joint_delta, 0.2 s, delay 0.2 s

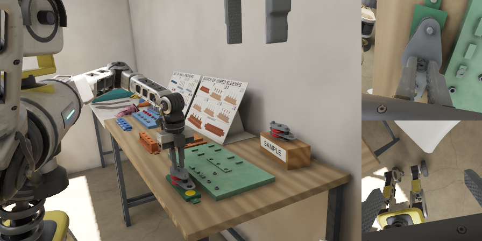R joints -22 147 49 78 -41 107 -148, 398 -243 1310, 0 0 -100, 0 -100 0, 110. L joints 102 64 -117 123 -95 74 -19, 357 261 917, 0 1 -100, 97 23 0, 15. Torso joints 433. Base. Camera 246 -583 1308, 15 95 -27, 98 -18 -9

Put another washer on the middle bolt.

L496499498497496496499485 B500500500
